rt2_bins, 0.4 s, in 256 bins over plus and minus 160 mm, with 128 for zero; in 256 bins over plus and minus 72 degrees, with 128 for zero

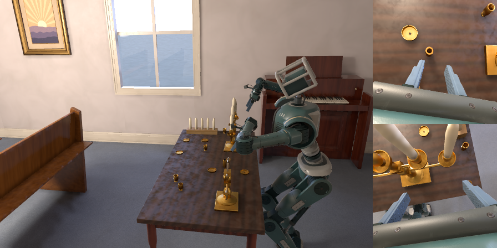R 308 -397 281, 41 0 -91, 1 -100 0, 110. L 395 29 139, 47 -13 -87, -26 -97 0, 43. Base. Camera 358 1755 930, 18 -92 -34, -98 -18 -3

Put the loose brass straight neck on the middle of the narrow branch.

0 128 128 128 128 128 128 0 165 128 93 128 127 128 156 128 128 128
